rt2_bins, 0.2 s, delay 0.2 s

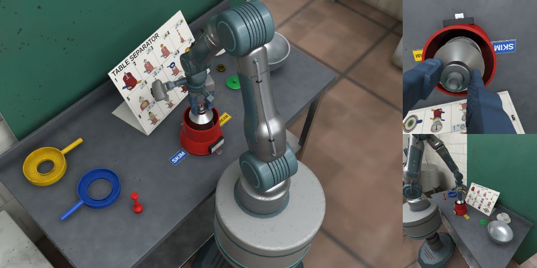R 375 -187 191, 1 0 -100, 61 80 0, 39. Base. Camera -122 645 1442, 28 -49 -82, -87 -49 0

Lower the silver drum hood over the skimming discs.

0 128 128 128 128 128 128 108 128 128 128
